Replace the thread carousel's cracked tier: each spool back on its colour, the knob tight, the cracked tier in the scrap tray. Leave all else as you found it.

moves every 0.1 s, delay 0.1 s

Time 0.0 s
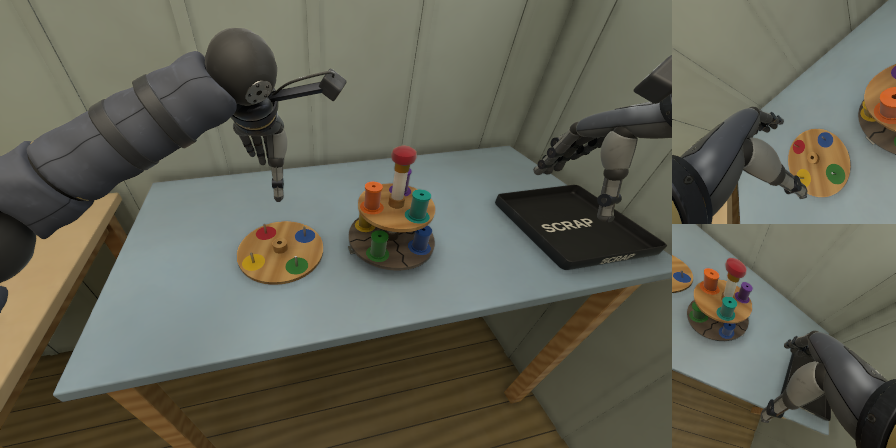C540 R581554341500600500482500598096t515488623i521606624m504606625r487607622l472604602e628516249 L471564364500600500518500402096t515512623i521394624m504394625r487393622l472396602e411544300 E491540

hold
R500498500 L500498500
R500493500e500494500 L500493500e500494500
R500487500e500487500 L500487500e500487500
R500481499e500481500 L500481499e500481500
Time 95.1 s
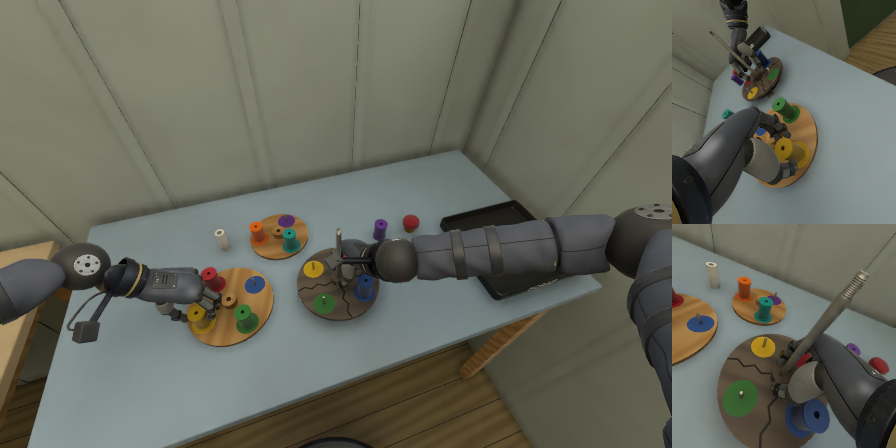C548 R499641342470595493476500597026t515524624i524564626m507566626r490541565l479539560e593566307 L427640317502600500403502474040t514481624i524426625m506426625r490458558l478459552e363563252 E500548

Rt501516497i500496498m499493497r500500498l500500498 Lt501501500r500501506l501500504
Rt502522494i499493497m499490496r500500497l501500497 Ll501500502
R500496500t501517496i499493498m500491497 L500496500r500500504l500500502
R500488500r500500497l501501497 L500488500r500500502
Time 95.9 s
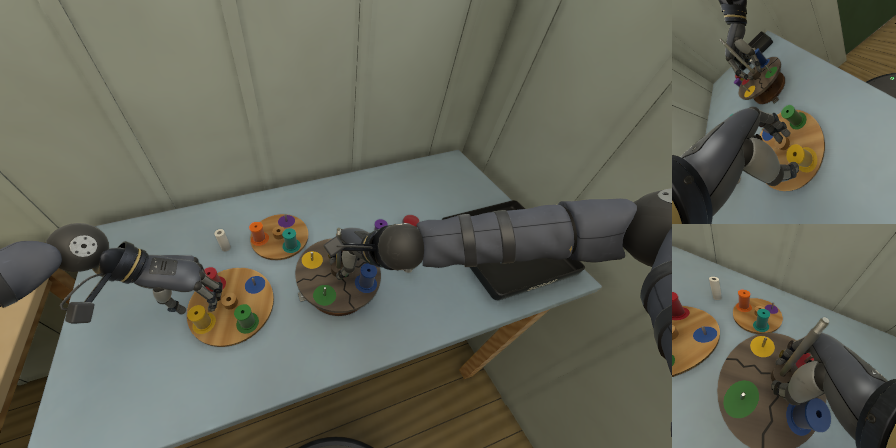C548 R498626342470595493476500597023t515527624i524564625m506566626r490541560l479540554e595557308 L430631321503600492403501477042t515482624i524425625m506425625r490459565l478460559e364564257 E500548

R500446501t502522493i498490497m499487495r500501497l500501498e505465499 L519493522486505498500l501501501e519514542
R500445500l500501498e505465497 L518497522486505498500e512507525
R500445500m500488495e504465496 L515502517489504499500e521511535
R500445500r499501499l500501499e503467495 L511510510492503500500
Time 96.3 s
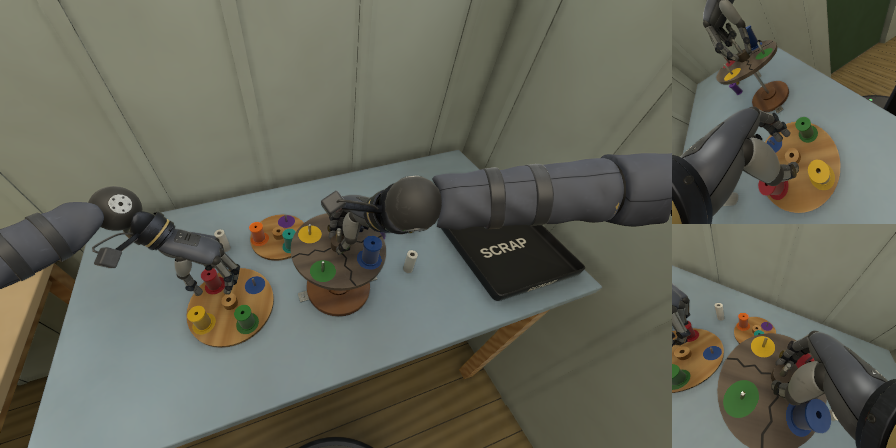C548 R498600342470595493476500597022t515527624i523563625m506566626r490542557l478541552e597542307 L437630329505596471401500484042t515482624i524425625m506425625r490460566l479461559e372569273 E500548

R503447500e506469492 L506511505496502500500
R508452501e510474489 L501507501
R519465504e516483485
R534486509500501500500e526497480
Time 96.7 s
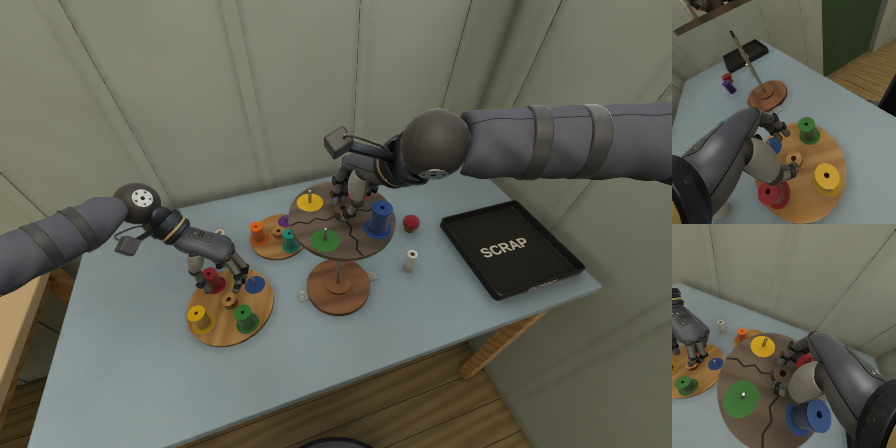C548 R503584343470595493476500597022t515527624i523563625m506566626r490542556l478542551e602531302 L438633330505595469401500485042t515482624i524425625m506425625r490460566l479461559e375571277 E500548

R545504512e530509477
R549515513500502500500e533514474
R550519513e530514473
R549520512500501500500e528513472
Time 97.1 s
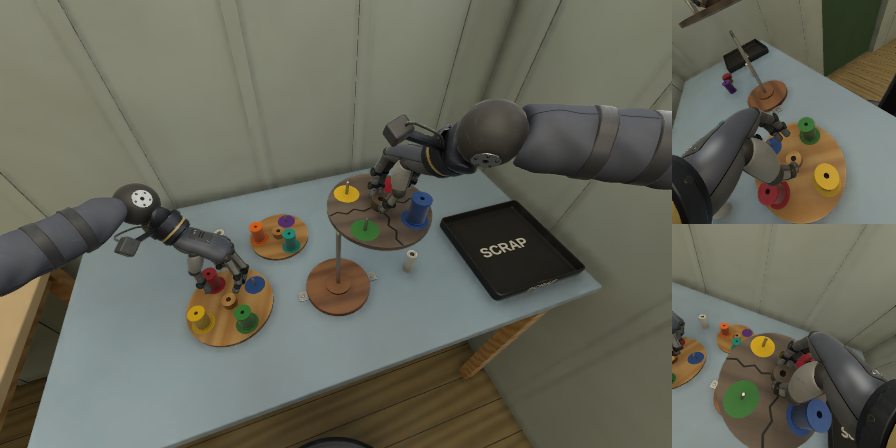C548 R522588348470595493478500598022t515527624i523563625m506566626r490542556l478542551e615536292 L438633330505595469401500485042t515482624i524425625m506425625r490460566l479461559e375571276 E500548

R548519512500502500500
R549519512
R550519513
R550519513500501500500
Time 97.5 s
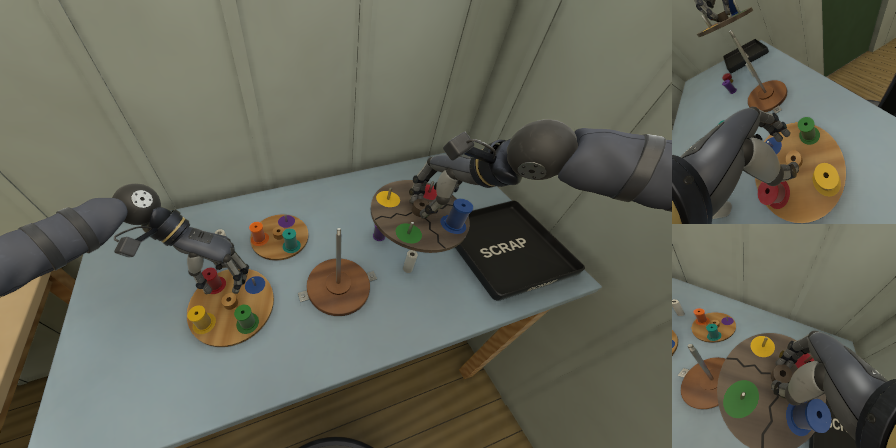C548 R546598355469595494480500598022t515527624i523563625m506566626r490542556l478542551e624542281 L438633330505595470401500485042t515482624i524425625m506425625r490460566l479461559e375571277 E500548

R549519512500502500500
R548519512500502499500e509507484
R548519512500502499500e508505485
R549518513e506506488
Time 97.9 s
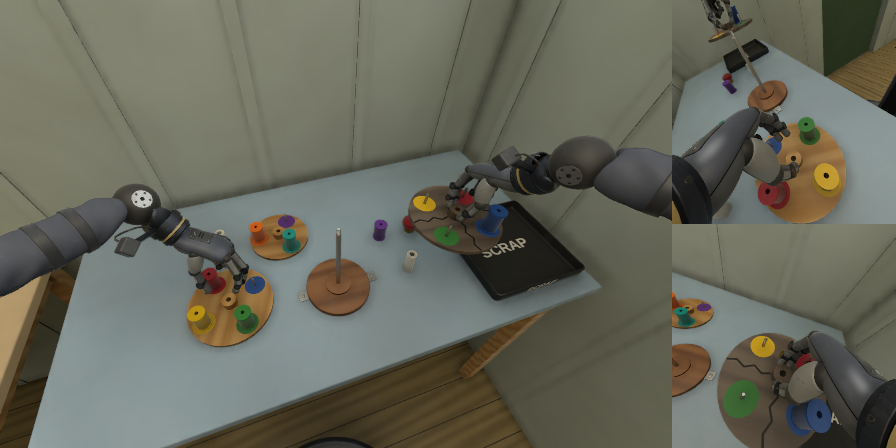C548 R564605360470595495483500599022t515527624i523563625m506566626r490542556l478542551e628546274 L438633330505595470401500485042t515482624i524425625m506425625r490460566l479461559e375572277 E500548

R549519513500501500500e504507491
R549519512500501500500e503507495
R549518512500502500500
R549518513
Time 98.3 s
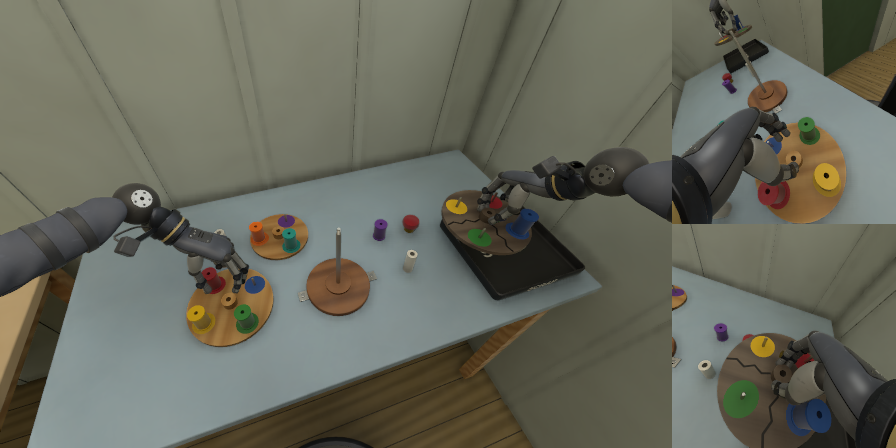C548 R585613366469595495485500599022t515527624i523563625m506566626r490542556l478542551e630549271 L438633330505595470401500485042t515482624i524425625m506425625r490460566l479461559e375571277 E500548

R548520512501501499500
R546523512501501499500
R540529510
R528536507
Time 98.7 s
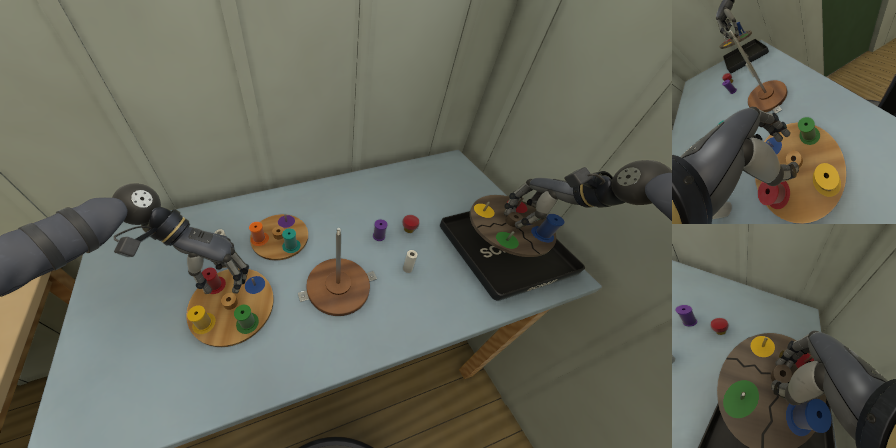C548 R604624371469595496486500599022t515527624i523563625m506566626r490542556l478542551e628555274 L438633330505595470401500485042t515482624i524425625m506425625r490460566l479461559e375571277 E500548

R515535503500501499500
R505524501
R501512500
Re499499503
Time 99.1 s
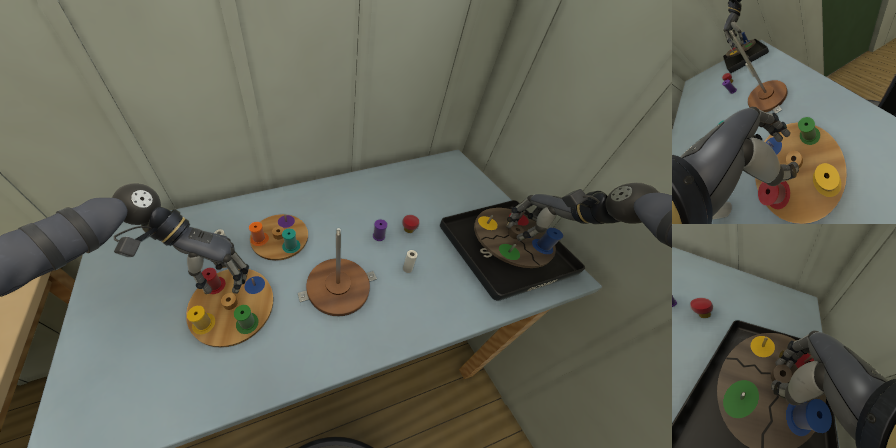C548 R608635372469595496487500599022t515527624i523563625m506566626r490542556l478542551e626561276 L438633330505595469401500485042t515482624i524425625m506425625r490460566l479461559e375571276 E500548

hold
L500500500
hold
hold
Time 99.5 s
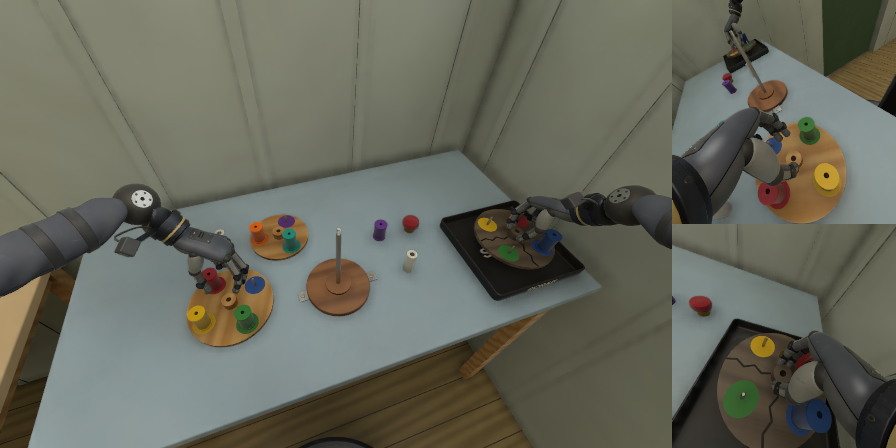C548 R608635372469595496487500599022t515527624i523563625m506566626r490542556l478542551e626560277 L438633330505595469401500485042t515482624i524425625m506425625r490460566l479461559e375572277 E500548

R498507500500500498500 L500506500
R497515499500500497500 L500514500
R497520499500500497500 L500523500
R499518500500500498500 L499527500
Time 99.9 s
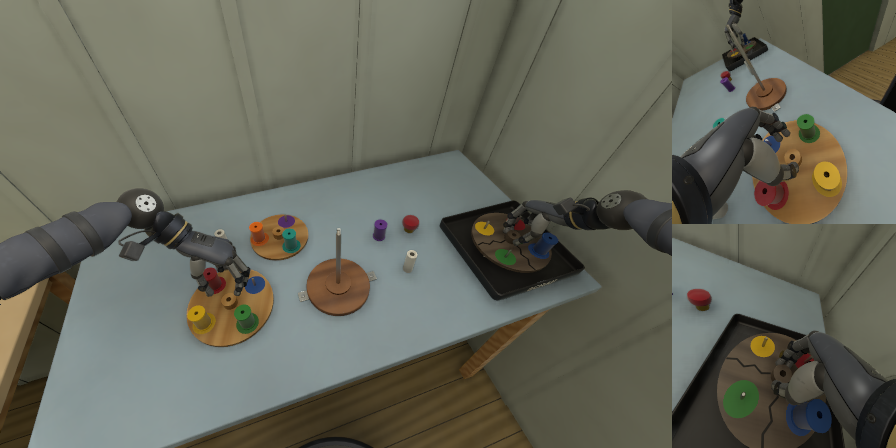C548 R608641372473596496487500599022t515527624i523563625m506566626r490542556l478542551e625562278 L438638330505595469401500485042t515482624i524425625m506425625r490460566l479461559e376574277 E500548

R499514499 L499525499
R500508499500500499500 L500518500
R500503499 L500509500
R500500500
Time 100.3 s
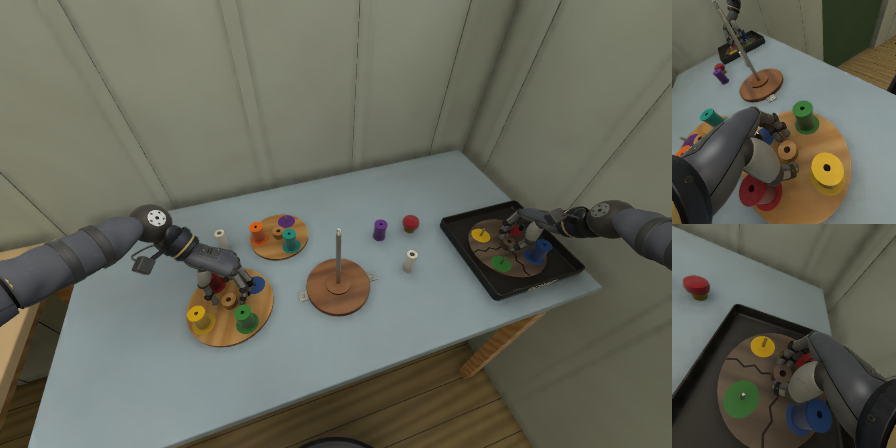C548 R608645371474596496487501599022t515527624i523563625m506566626r490542556l478542551e624564279 L438646330505595469401500485042t515482624i524425625m506425625r490460566l479461559e378577278 E500548

L500500499
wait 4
L500500499
hold
hold
hold
R500500500t501511498i499495499m500494498 Lt500495500i500505500m501505500
Rt500501500i500499500m500499500
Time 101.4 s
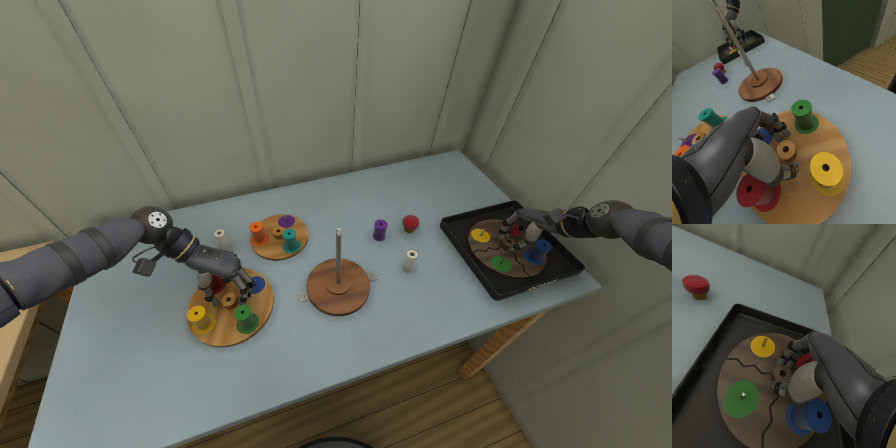C548 R608645372474596496487501599023t515527625i523563625m506566626r490542556l478542551e624564279 L438647330505595470401500485040t515481624i524426625m506426625r490460566l479461559e378577277 E500548

Rt500499500i500502500m500502500 Li500505500m500505500
Rt500498500i500503500m500503500 Lt500496500i500505500m500505500
Rt500497500i500504500m500504500 Li500505500m500505500
Rt500493500i500508500m500507500r500499502l500499501 Lt500496500i500505500m500505500
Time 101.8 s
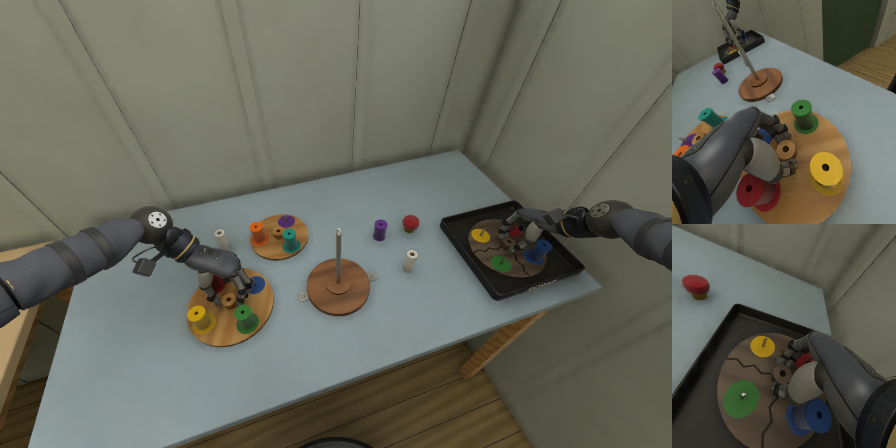C548 R608645372474596496487501599031t515524625i523568626m506570626r490542556l478542551e624564279 L438647330505595470401500485027t515476624i524434625m507433626r490460566l479461559e378577277 E500548

Rt500492500i500509500m500508500r500499504l500498504 Lt500496500i500505500m500503500
Rt500495500i500507500l500499504 Lt500501500i500505500m500500499
Rm500502499r500499506 Lt500498500i500501500m500502499
Rl501500502 Lt500490498i499503499m500506498r500500499l500500499
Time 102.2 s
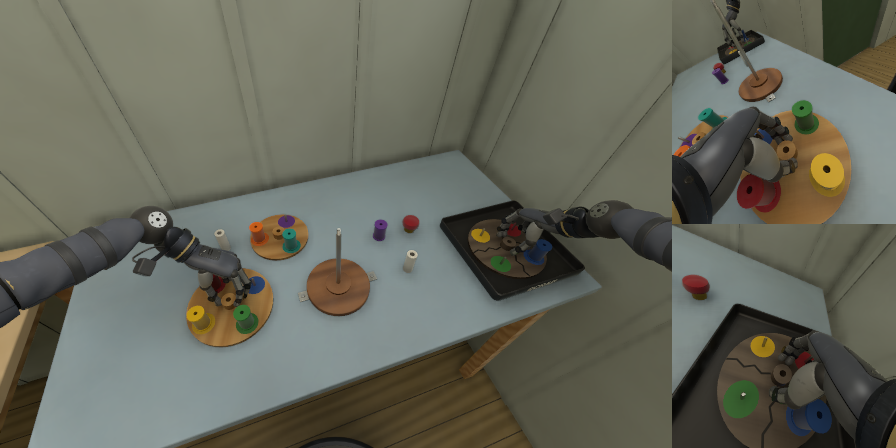C548 R608645372474596496487501599044t515517625i523576626m506577626r490541561l478540555e624564279 L438646330505595470401500485026t515476625i524437626m507434625r490460566l479461559e378577277 E500548

Rr500499505 Lt501481495i499506497m499509497r500500497l500500497
Rr500500502l500500502 Lt501483496i499506498l501500497
R500494500r500500502l500500502 L500495500t501483496i499507498m499509497r500500497
R500483500 L500486500m500509497r500500497l501499498
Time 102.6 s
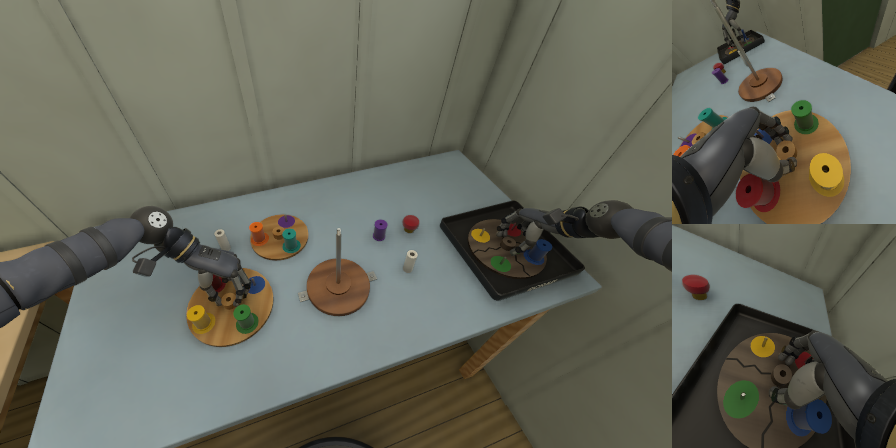C548 R608645372474596496487501599044t515517625i523576626m506576625r490540566l478540558e624564279 L438646329505595469401500485023t515474624i524437625m506435625r490460563l479461557e378577277 E500548

R506470496501500497500 L500472500t501483495i499508498m500510497l501500498
R515462489501500492500 L500457500t502480494i498509497m500511496r500500497l500500498
R523465483502500487500l501499501e515472477 L500446500t502478493i498510497m500512495l500500498e490477498
R527476480502499485500e513477476 L500443499r500499497l500500498
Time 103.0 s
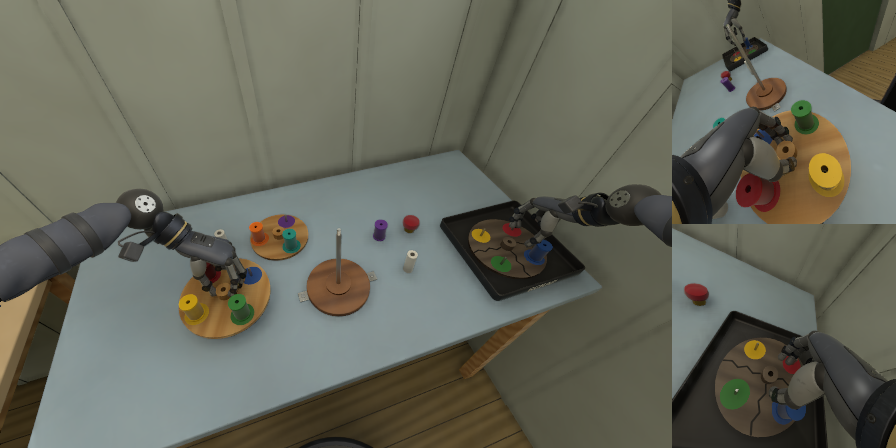C548 R614631368485599498487500599044t515517625i523576626m506576625r490540566l478540559e629554272 L438630330505595470401500485022t515473624i524437625m506435625r490460560l479461554e374571276 E500548

R524491483502499486500 L500442500l500499498
R517505489501500491500 L500442501r500499498
R508510495500500495500 L505444502
R503507498 L514448503r499499499l500499499
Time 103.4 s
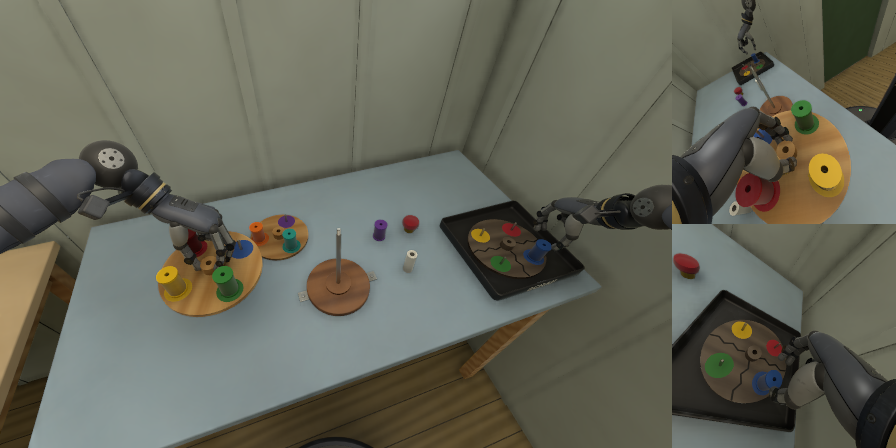C548 R622631363499600500487500599044t515517625i523576626m506576625r490540566l479539559e632552266 L439606330505595470401500485022t515473624i524437625m507435625r490459557l479460552e372563276 E500548

L528457505
L542471508e519493529
L552483510r500499499l500499499e524496532
L556488511e529497534
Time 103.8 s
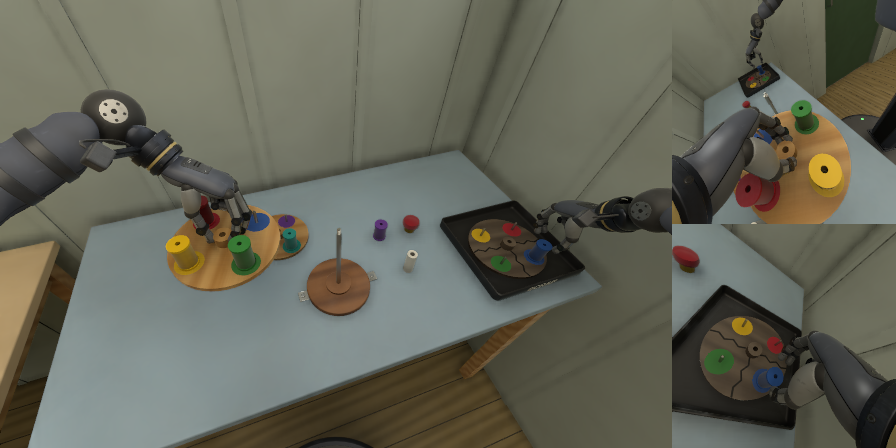C548 R622631363500600500486500599044t515517625i523576626m506576625r490540566l479539559e632552266 L455592333504595469401500485022t515473624i524437625m507435625r490458557l478459551e379559287 E500548

L556489511e532498533
L555490511e534498531
L555490510e537496530
L555489510e539494528
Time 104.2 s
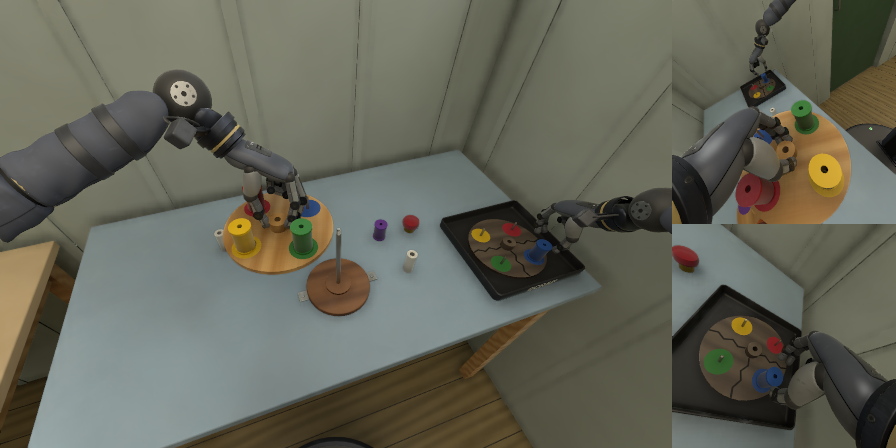C548 R622631363500600500486500599044t515517625i523576626m506576625r490540566l479539559e632552266 L479588338504595469401500485022t515473624i524437625m507435625r490457556l478458550e394558301 E500548

L552495510e539497524
L546504509e536501519
L532511506e524503511
L515514502
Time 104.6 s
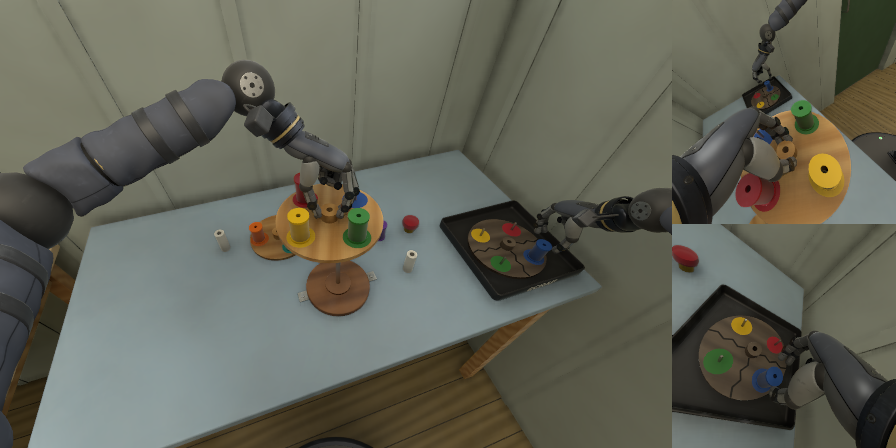C548 R622631363500600500486500599044t515517625i523576626m506576625r490540566l479539559e631552266 L498590342504595469401500485022t515473624i524437625m507435625r490457556l478458550e409558310 E500548

L503510500
hold
hold
L500499500
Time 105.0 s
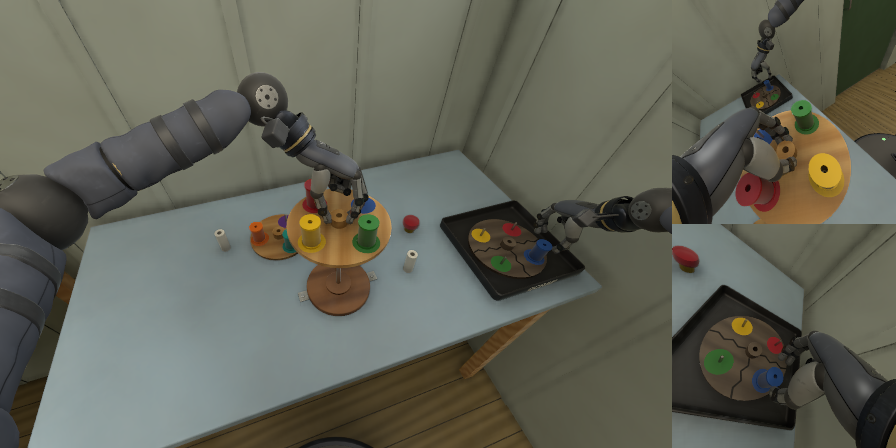C548 R622631363500600500486500599044t515517625i523576626m506576625r490540566l479539559e632552266 L499592342505595469401500485022t515473624i524437625m507435625r490457556l478458550e410559310 E500548

hold
hold
hold
L499501499501499499500
L500502498
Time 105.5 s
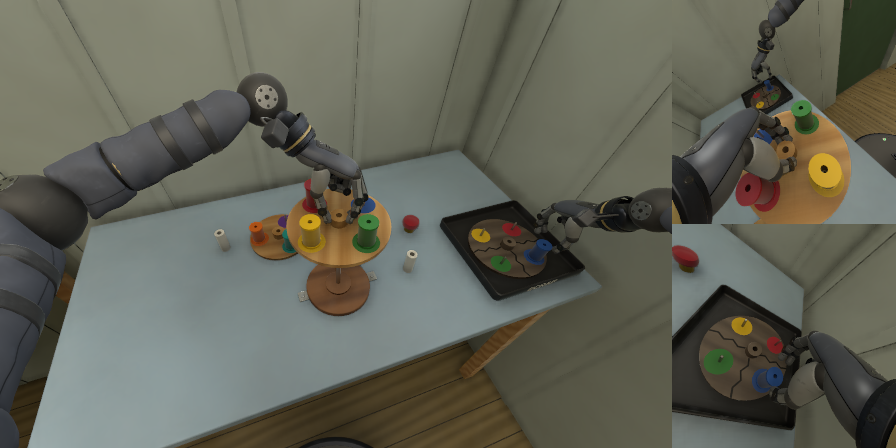C548 R622631363500600500486500599044t515517625i523576626m506576625r490540566l479539559e632552266 L499592342505595470401501485022t515473624i524437625m507435625r490457556l478458550e409559310 E500548

L500503499501500499500
L500504500
L500505500
L500504499
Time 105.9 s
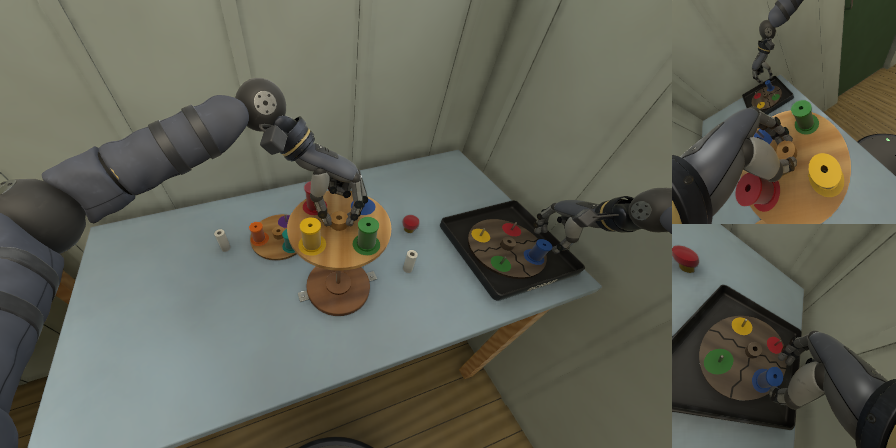C548 R622631363500600500486500599044t515517625i523576626m506576625r490540566l479539559e632552266 L499594342506595471401502485022t515473624i524437625m507435625r490457556l478458550e408561309 E500548

L500504499
L499504500
L499504500
L500504500
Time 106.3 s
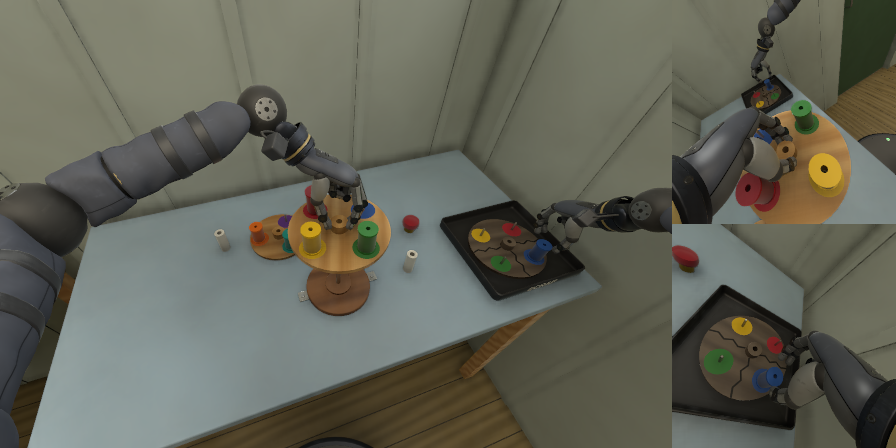C548 R622631363500600500486500599044t515517625i523576626m506576625r490540566l479539559e632552266 L499596342506595471401502485022t515473624i524437625m507435625r490457556l478458550e408562309 E500548

hold
hold
hold
R501508500 L500511500
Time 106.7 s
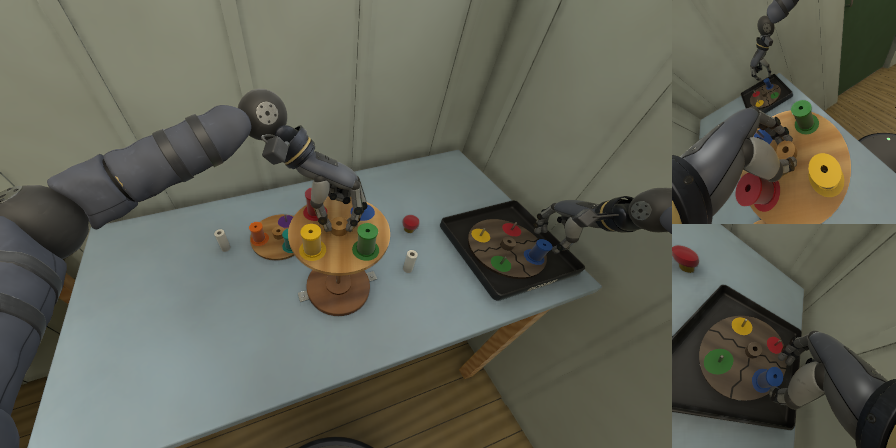C548 R622631363500600500486500599044t515517625i523576626m506576625r490540566l479539559e632552266 L499597342506595471401502485022t515473624i524437625m507435625r490457556l478458550e408562309 E500548

R501516500 L499524500
R500520500 L499536500
R500518500 L500541500e501517496
R500511500 L500544499e502518496
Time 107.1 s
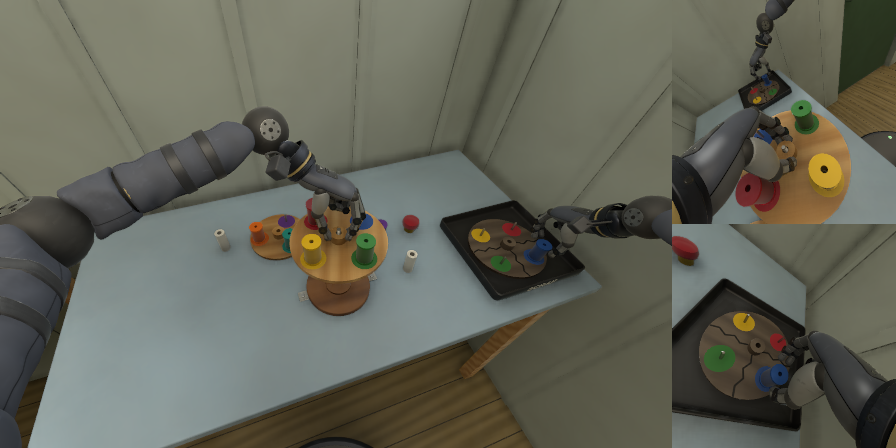C548 R622638363500600500486500599044t515517625i523576626m506576625r490540566l479539559e631554268 L499608342506595471401502485022t515473624i524437625m507435625r490457556l478458550e409569307 E500548

R500504499 L500543499e503520495
R500500499 L500544499e505521495
L499544500e506520495
L499541500e507519495
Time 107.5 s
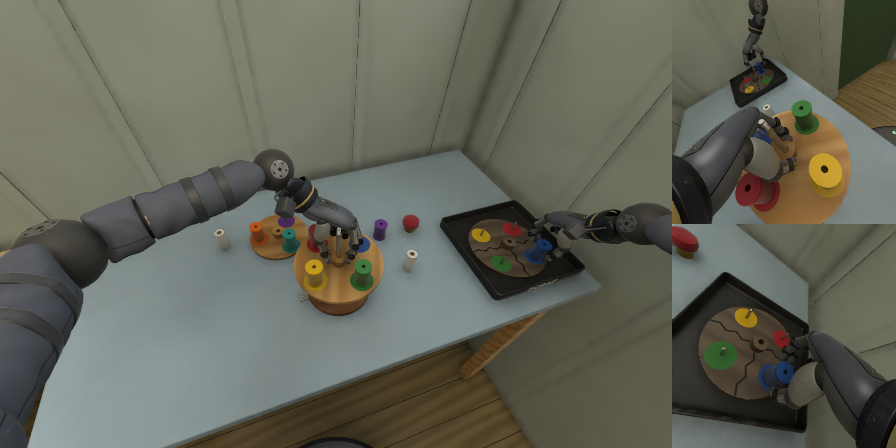C548 R622639363500600500486500599044t515517625i523576626m506576625r490540566l479539559e630555269 L499627342506595471401502485022t515473624i524437625m507435625r490457556l478458550e411577305 E500548

L500535500e507517495
L500524499e505511497
L500513499
L500504500
